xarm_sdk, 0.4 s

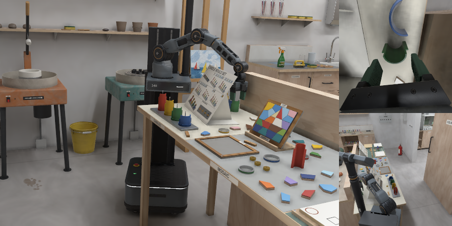R 411 465 938, -1 -1 -100, -50 87 0, 66. Base. Camera 2606 -2 1426, -96 3 -27, 1 100 5
arm.set_servo_cartesian([411.0, 464.5, 937.6, -179.9, -0.4, -149.9])
arm.set_gripper_position(601)
base.move(0.0, 0.0, 0.0)

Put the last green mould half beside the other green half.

arm.set_servo_cartesian([411.2, 465.0, 916.4, -179.8, 0.0, -153.1])
